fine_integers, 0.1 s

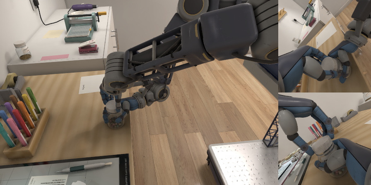R 858 3 47, 42 90 -10, 90 -43 0, 30, tips 13 18 103, 18 62 104, 3 59 104, -10 64 102. L 847 -25 90, 5 1 -100, -39 92 -1, 41, tips 14 -9 105, 15 -63 105, 2 -64 105, -11 -58 102. Camera 787 482 527, -4 -79 -62, -100 8 -4
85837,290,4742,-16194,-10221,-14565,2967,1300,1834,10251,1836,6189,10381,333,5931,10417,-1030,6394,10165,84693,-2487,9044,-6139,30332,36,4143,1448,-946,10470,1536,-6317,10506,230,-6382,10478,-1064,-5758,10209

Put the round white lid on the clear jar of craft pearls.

85780,407,4619,-16227,-10222,-14486,1466,1524,5162,9069,1669,3973,9839,375,4851,9942,-966,5625,10015,84634,-2122,8935,-2044,30965,-106,2684,1524,-5470,8771,1622,-3790,9722,376,-4724,9888,-1004,-5234,10061
